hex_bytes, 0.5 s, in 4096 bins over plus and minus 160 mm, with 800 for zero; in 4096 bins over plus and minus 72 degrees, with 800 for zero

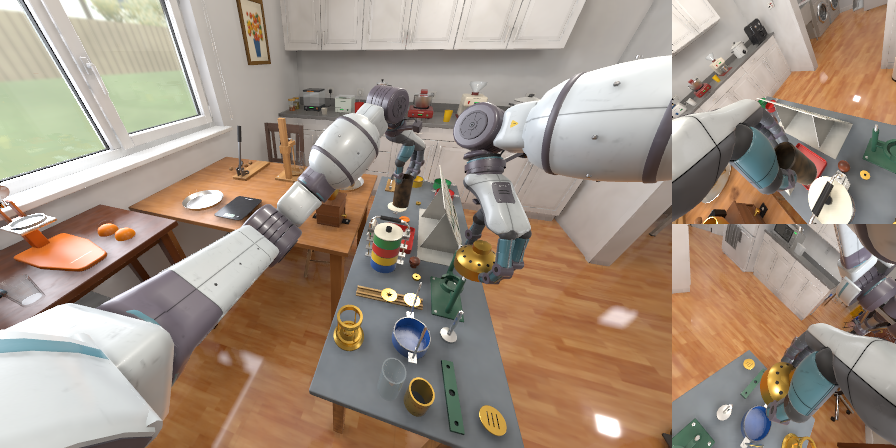R 301 337 342, -1 100 1, 1 1 -100, 72, tips 24 10 153, 30 102 155, 5 103 154. L 232 325 711, 0 100 -2, -76 -2 -65, 48, tips 21 -24 153, 30 -93 155, 6 -92 155. Base. Camera 700, 0 59 81, 100 0 0

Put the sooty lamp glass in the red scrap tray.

8008008008008008008588008008008008008008008008006B4457BEE7FE804781B82800800800800800800800800800800800800
